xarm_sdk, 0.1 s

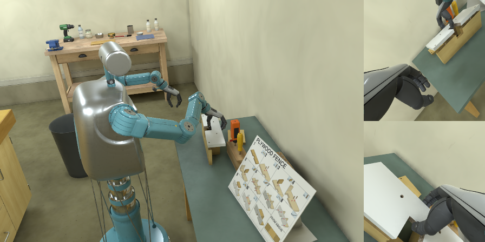R 595 -5 135, -1 0 -100, 95 -32 -1, 47, tips 16 14 124, 21 77 125, 5 77 125. L 476 353 158, -1 -3 -100, -91 42 -1, 19, tips 15 -30 124, 24 -63 125, 6 -63 125. Base. Camera -114 -1445 1055, 29 83 -47, 93 -37 -8
right.set_servo_cartesian([595.3, -5.3, 134.7, -179.7, 0.3, 71.3])
right.set_gripper_position(419)
right.move_thumb(16.1, 14.5, 124.4)
right.move_index(21.0, 76.5, 125.1)
right.move_middle(4.6, 77.1, 125.4)
left.set_servo_cartesian([476.2, 353.2, 158.0, -179.5, -1.9, -114.5])
left.set_gripper_position(165)
left.move_thumb(15.3, -29.8, 124.1)
left.move_index(24.1, -63.5, 125.1)
left.move_middle(6.5, -63.4, 125.3)
base.move(0.0, 0.0, 0.0)

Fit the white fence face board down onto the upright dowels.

right.set_servo_cartesian([595.3, -5.7, 129.4, -179.5, 0.8, 71.3])
right.set_gripper_position(289)
right.move_thumb(17.8, 39.5, 119.3)
right.move_index(20.1, 60.4, 122.1)
right.move_middle(4.9, 69.2, 123.8)
left.set_servo_cartesian([476.1, 353.2, 158.2, -179.5, -1.9, -114.5])
left.set_gripper_position(166)
left.move_thumb(15.5, -30.4, 123.9)
left.move_index(24.3, -63.0, 125.3)
left.move_middle(6.4, -63.5, 125.5)
